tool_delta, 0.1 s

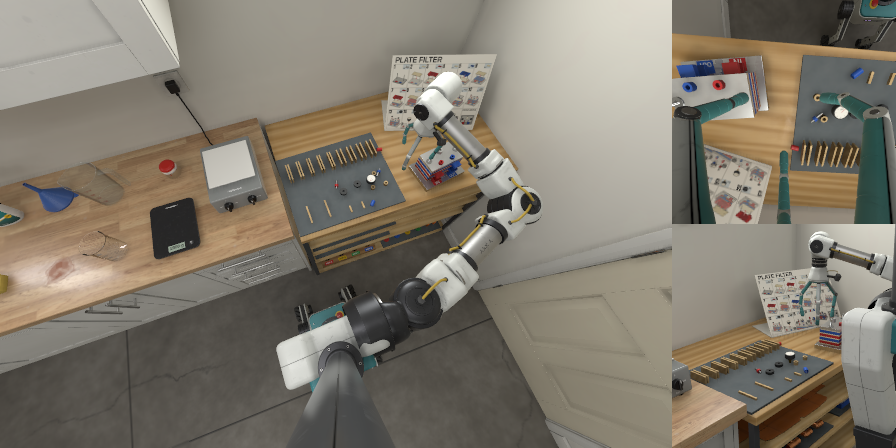R 292 811 592, 0 100 1, -99 0 11, 122, tips 0 -67 200, 58 33 199, -59 34 199. Base. Camera 973, 0 93 36, 100 1 0

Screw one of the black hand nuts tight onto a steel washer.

R525576512500501444478t500513500i489494500m511494500 B500500500
